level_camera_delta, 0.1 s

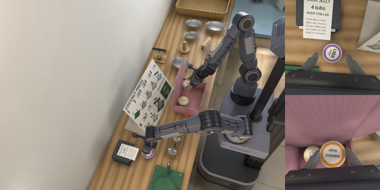R 169 1350 1032, -50 85 18, 34 0 94, 70. L -112 1373 589, -19 98 7, 34 0 94, 80. Base. Camera 1464, -8 81 58, 99 10 0

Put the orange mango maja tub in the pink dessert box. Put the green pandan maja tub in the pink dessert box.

R498517500500501500490 L500500500 B500500500
